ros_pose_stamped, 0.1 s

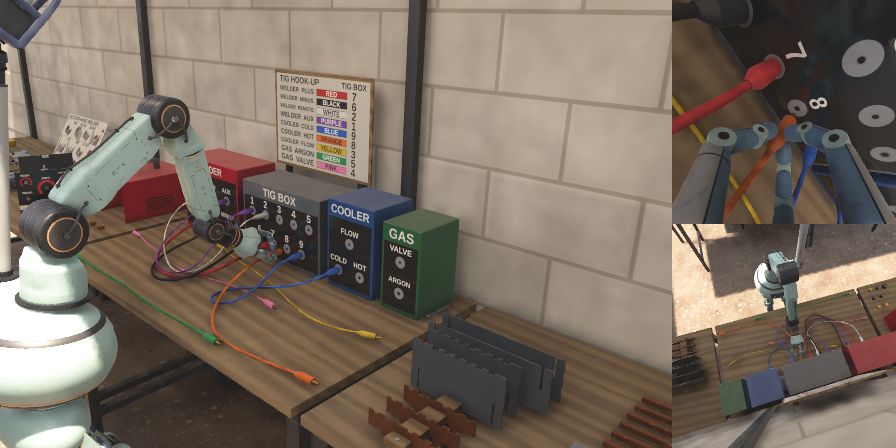R 612 -1 69, 86 -3 -51, 24 -86 44, 12, tips 0 -17 144, 8 4 143, -14 8 145. Base. Camera -529 -1393 782, 68 66 -33, 70 -71 1
pose: {position: {x: 0.6115, y: -0.0011, z: 0.0686}, orientation: {x: 0.840, y: 0.220, z: 0.476, w: 0.140}}
gripper: {position: 0.0122}
thumb: {thumb_x: 0.0000, thumb_y: -0.0169, thumb_z: 0.1442}
index: {index_x: 0.0084, index_y: 0.0036, index_z: 0.1425}
middle: {middle_x: -0.0144, middle_y: 0.0079, middle_z: 0.1448}
base: {forward: 0.0000, left: 0.0000, turn_left: 0.000}

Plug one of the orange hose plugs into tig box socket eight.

pose: {position: {x: 0.6143, y: 0.0001, z: 0.0686}, orientation: {x: 0.840, y: 0.221, z: 0.476, w: 0.140}}
gripper: {position: 0.0004}
thumb: {thumb_x: -0.0010, thumb_y: -0.0079, thumb_z: 0.1402}
index: {index_x: 0.0134, index_y: 0.0056, index_z: 0.1445}
middle: {middle_x: -0.0054, middle_y: -0.0041, middle_z: 0.1378}
base: {forward: 0.0001, left: 0.0000, turn_left: 0.000}
